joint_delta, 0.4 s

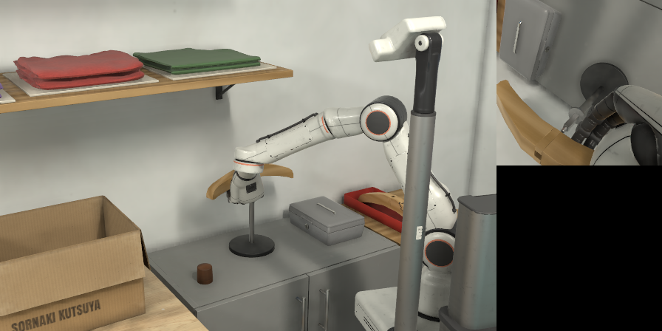R joints -50 23 95 -77 55 -118, 671 390 279, 100 8 -6, -3 -26 -96, 36, tips 22 38 176, 29 96 178, 6 95 177, -18 93 173, -39 92 155. Torso joints 487. Base. Camera -1252 820 983, 92 -22 -32, -23 -97 -1

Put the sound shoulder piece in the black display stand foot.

R490523503460514538485t498535488i499480494m500491497r501496499l501499500 B500500500
